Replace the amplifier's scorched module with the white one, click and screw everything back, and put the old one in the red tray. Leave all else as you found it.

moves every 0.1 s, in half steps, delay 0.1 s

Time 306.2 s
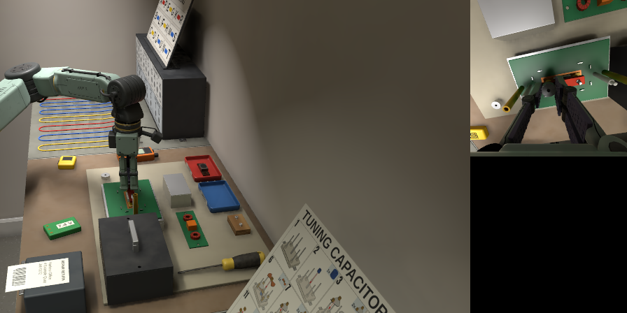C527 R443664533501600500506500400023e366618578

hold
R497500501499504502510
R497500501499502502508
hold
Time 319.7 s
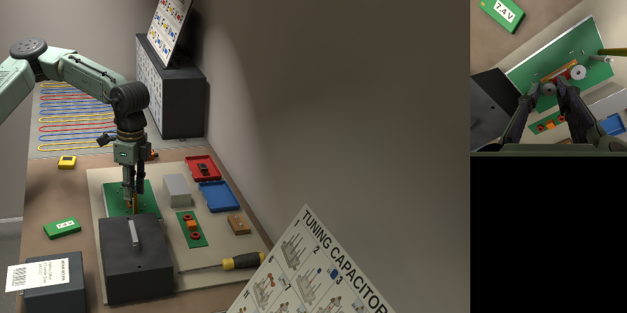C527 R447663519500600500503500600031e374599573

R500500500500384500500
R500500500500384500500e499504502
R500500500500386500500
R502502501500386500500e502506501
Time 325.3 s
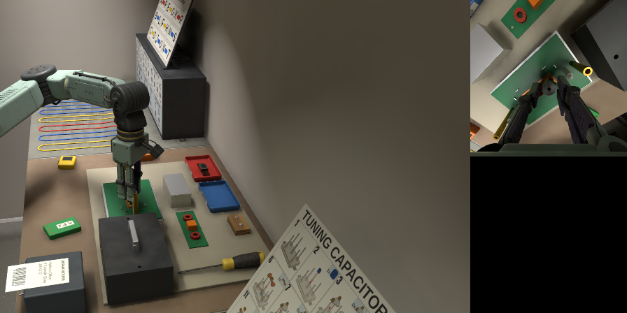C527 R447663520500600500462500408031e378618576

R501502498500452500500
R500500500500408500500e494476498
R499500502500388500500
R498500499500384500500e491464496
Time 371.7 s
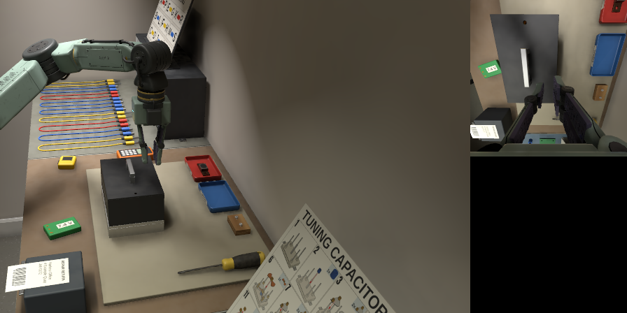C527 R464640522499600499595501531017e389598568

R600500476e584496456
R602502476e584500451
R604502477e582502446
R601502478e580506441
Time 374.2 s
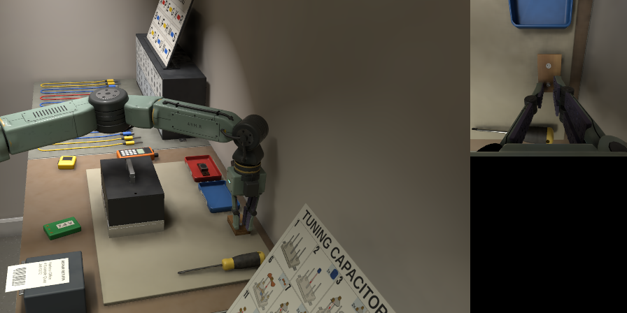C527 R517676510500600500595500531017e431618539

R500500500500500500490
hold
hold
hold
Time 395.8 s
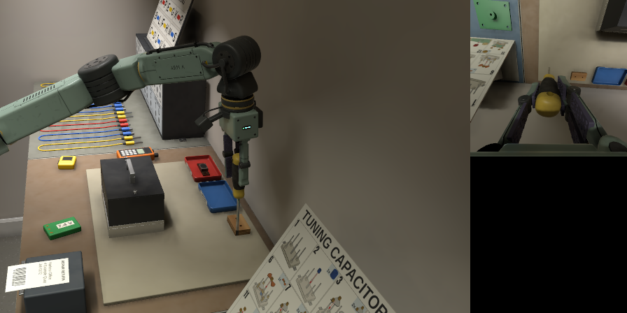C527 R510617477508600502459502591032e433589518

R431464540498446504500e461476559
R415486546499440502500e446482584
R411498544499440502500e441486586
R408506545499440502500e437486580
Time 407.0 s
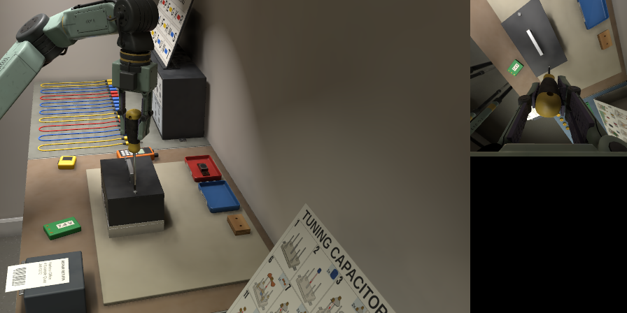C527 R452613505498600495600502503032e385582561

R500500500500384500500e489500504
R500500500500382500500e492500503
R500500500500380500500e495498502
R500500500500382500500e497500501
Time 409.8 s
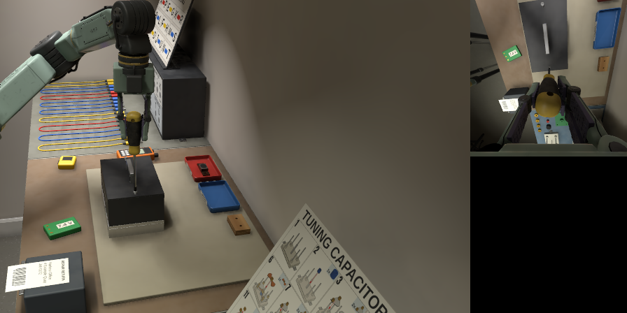C527 R452615505498600495600502498032e392591563

R498504499500622500500e511500494
R500504500499622502500e506490492
R500504500499620502500e501486492
R500504500500620500500e505492493
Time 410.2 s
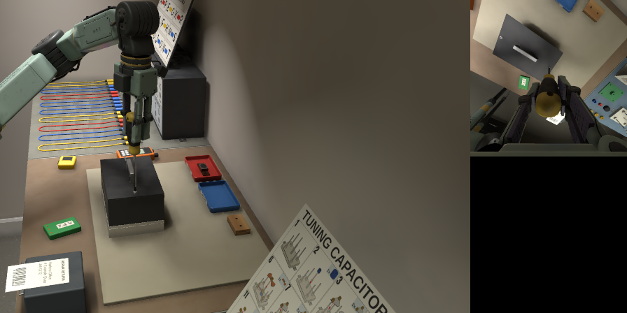C527 R452615505495600498560501420032e394590562

R500504500500620500500e511504496
R500504500499622502500e508502497
R500504500499612502500e512510498
R500504500500570500500
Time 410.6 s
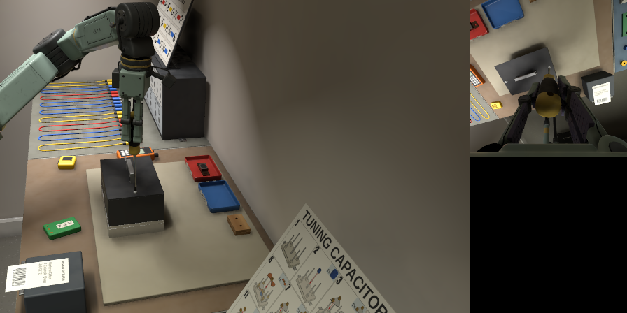C527 R452615505495600503477501403032e396591561

R500502500500528500500
hold
hold
R500496500
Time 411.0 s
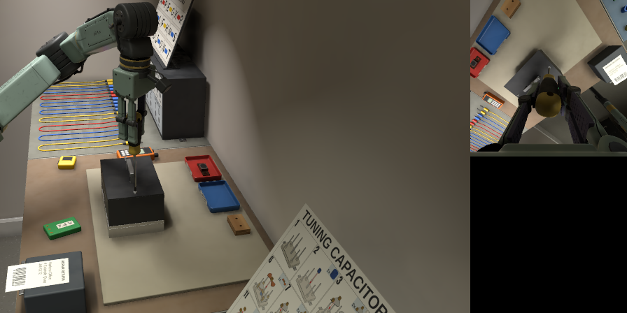C527 R451615505496600503457501410032e397592561

R500490500500492500500e493482495
R500490500500450500500e479464493
R498494499500406500500e465452491
R500498500500386500500e456448490
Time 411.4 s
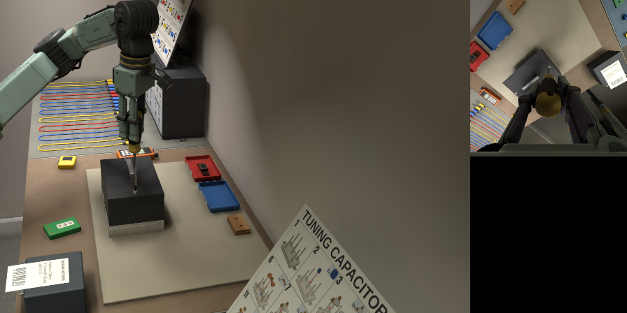C527 R451614505495600503481502402032e392586560

R500498500500382500500e471468496
R500498500500384500500e484490502
R500502500500382500500e489500506
R499500502500380500500e491504507
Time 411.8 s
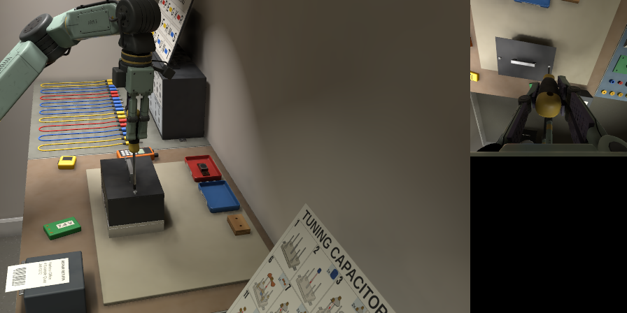C527 R451613505495600498564502423032e387581560

R500498500500382500500e491504507
R500500500500380500500e489502504
R500500500502380501500e491502505
R500500500500384500500e494502504
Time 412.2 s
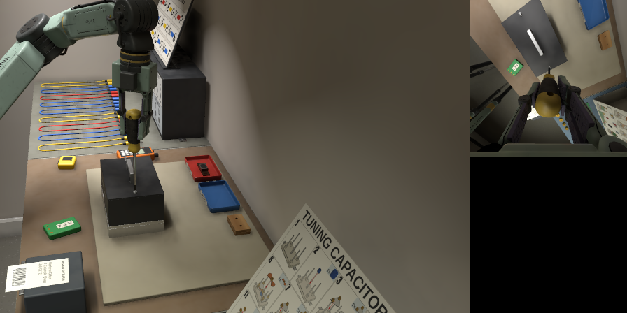C527 R451614505498600495600502503032e385582561

R500500500500384500500e491502505
R500500500500382500500e492500503
R500498500500382500500e496498500
R498498499500382500500e498498499
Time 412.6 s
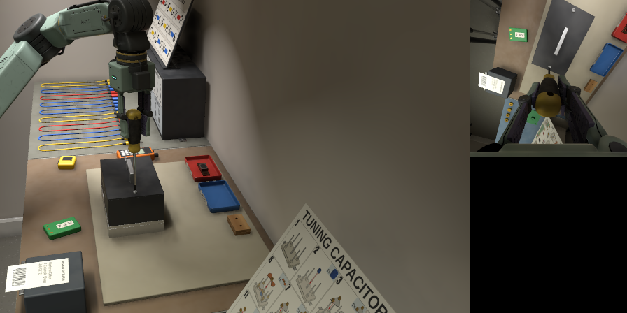C527 R451614505503600496561502579032e383582562

R498500499500382500500e503500499
R500500500500380500500e505500498
R500500500500380500500e501490492
R500500500500380500500e507494494
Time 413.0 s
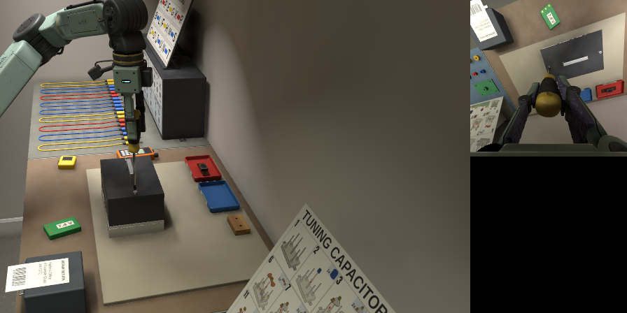C527 R451614505505600500476502597032e384581561

R500500500500382500500e508494492
R500500500500382500500e508492492
R500500500500390500500e513502495
R501506498500430500500e513510501
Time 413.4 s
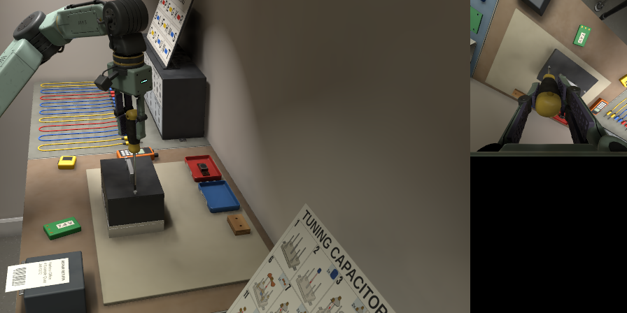C527 R451613505503600504410501543032e386580560

R500514500500482500500
R500510500500546500500
R500504500500594500500e519542517
R500504500499616502500
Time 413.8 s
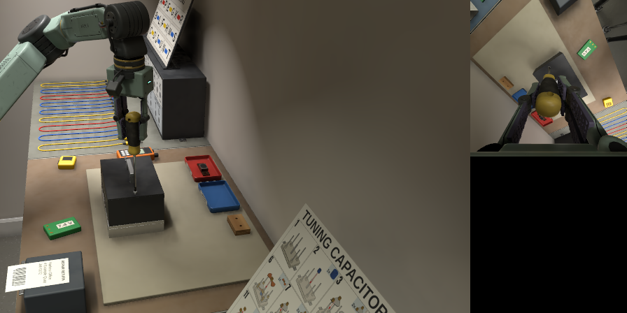C527 R451615505504600504411501546032e389586562

R500504500499622502500e518542514
R500504500499622502500e500518509
R500504500497622501500e496514509
R500504500497620501500e499512506
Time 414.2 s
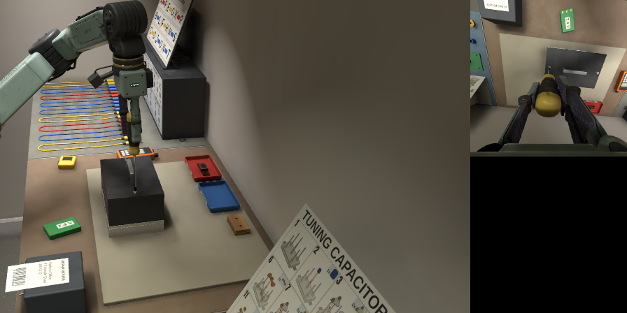C527 R451615505505600500481501598032e391592564

R500504500499618502500e500508504
R500504500500620500500e501506503
R500504500500620500500e500502500
R500504500499620502500e505502498
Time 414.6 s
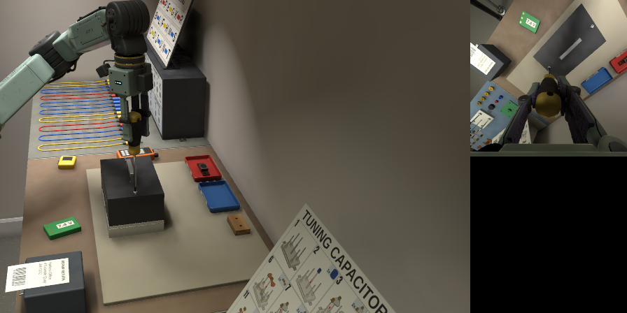C527 R451615505503600496564501577032e391593564

R500504500499622502500e506498496
R500504500499620502500e504494495
R500504500499618502500e502492494
R500504500499618502500e511500496
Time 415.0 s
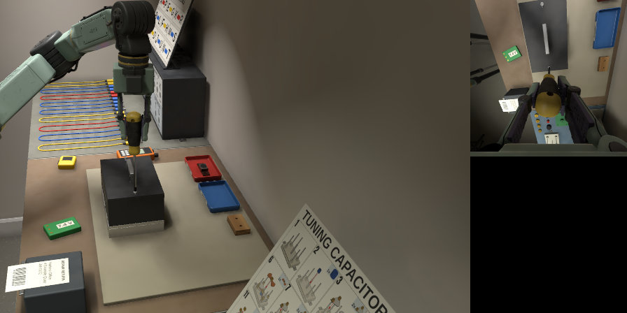C527 R451615505498600495600501497032e392592563

R500504500499620502500e511500494
R498504499499622502500e507494494
R498504499500622500500e501488494
R498504499499620502500e502492494
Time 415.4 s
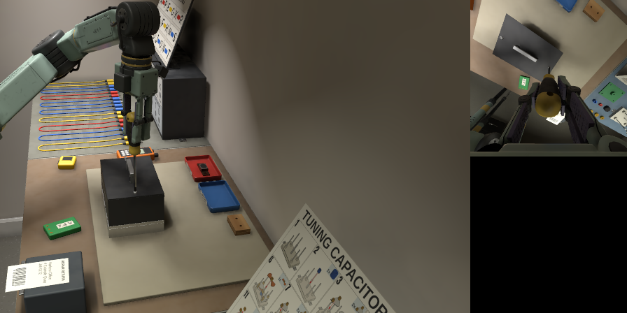C527 R452615505495600498569502428032e394591562

R500504500499620502500e505496493
R500504500499618502500e506498496
R500502500499610502500e515516500
R500502500500572500500
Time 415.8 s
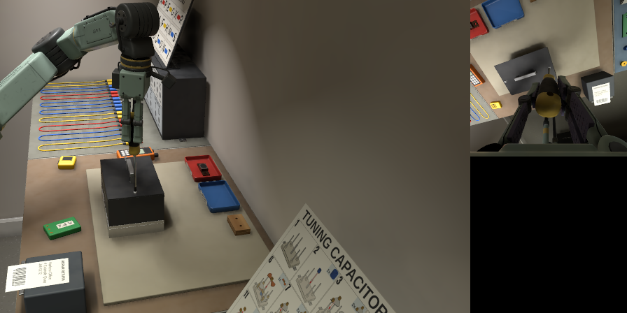C527 R451615505496600503477502403032e396591561

R500502500499526502500
hold
hold
R500496500e494488498
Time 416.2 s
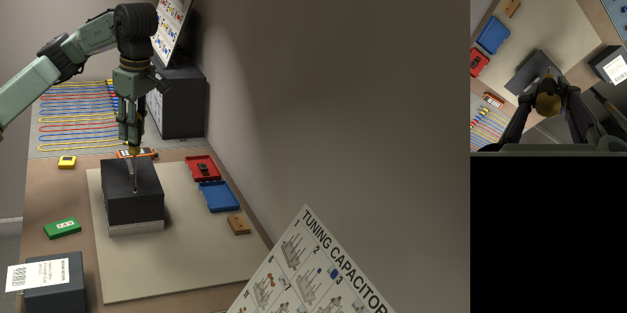C527 R452615505496600504457502410032e397593561

R500490500500492500500
R500488500500450500500e478468495
R500494500500406500500e464454493
R500498500500386500500e458448491
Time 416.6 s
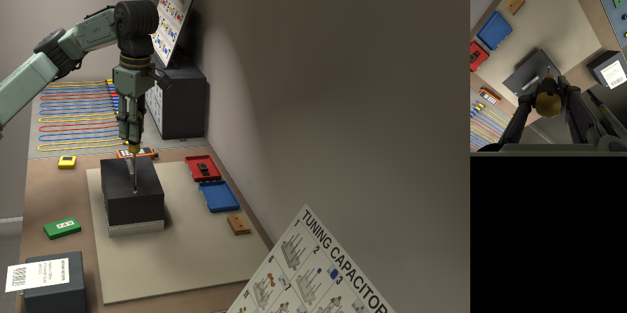C527 R452614505495600502482501402032e392586560

R500500500500384500500e471470496
R500500500501382498500e481490503
R500500500501380498500e489500506
R499498502500382500500e487500505
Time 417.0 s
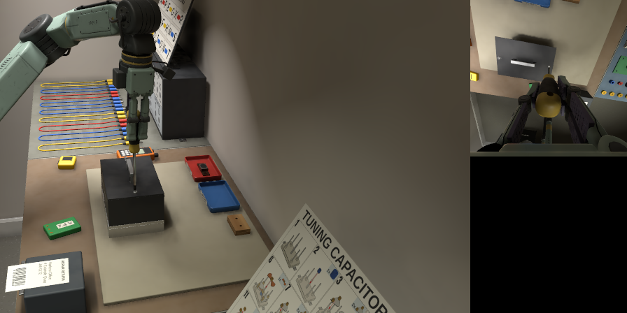C527 R452614505495600498556502417032e388581560

R500498500500382500500e487500505
R500500500500382500500e491504507
R500500500500384500500e492506508
R500500500500384500500e493506506
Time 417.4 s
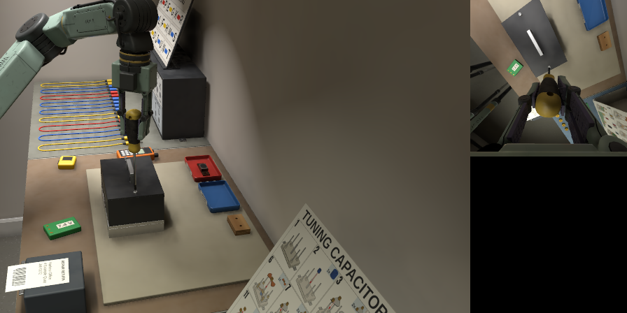C527 R451614505499600495600501503032e385582561

R500500500500382500500e494502504
R500500500500380500500e491494500
R498500499500380500500e492492499
R498500499500380500500e496496498
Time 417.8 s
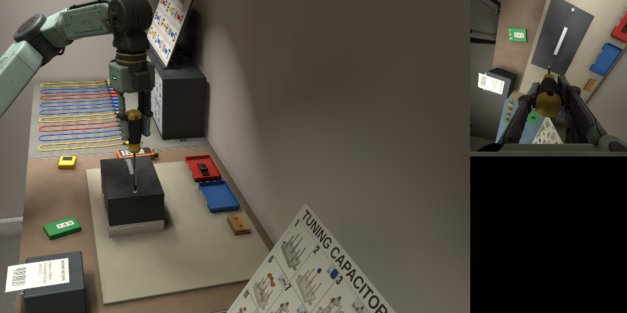C527 R451614505503600496561501579032e383581562

R500498500500380500500e501498498
R500498500500384500500e503498497
R500500500500382500500e504496495
R500500500500380500500e505494493
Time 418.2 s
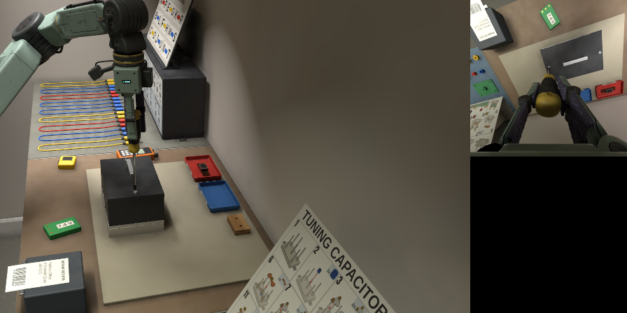C527 R451614505505600500488501599032e383581561

R500500500500384500500e507496494
R500500500500382500500e511498496
R500500500500390500500e516506498
R500508500500430500500e513510501
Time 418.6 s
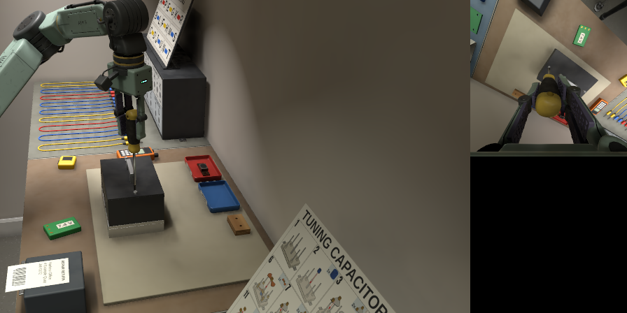C527 R451614505503600504410501543032e386580560

R500514500500484500500e508516506
R500510500500546500500e516534513
R500504500500594500500e520540515
R500504500499616502500
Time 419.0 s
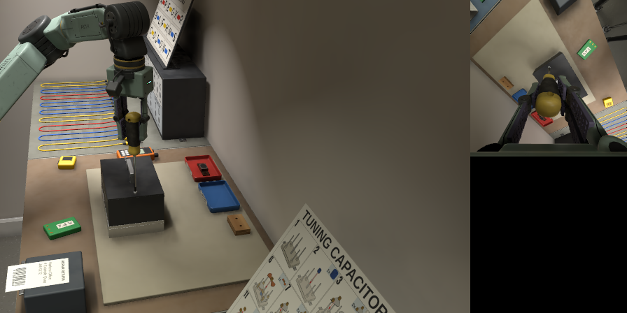C527 R451615505503600504407501538032e388584561

R500504500499620502500e518542514
R500504500499622502500e500518509
R500504500497620501500e497514507
R500504500499622502500e499512506
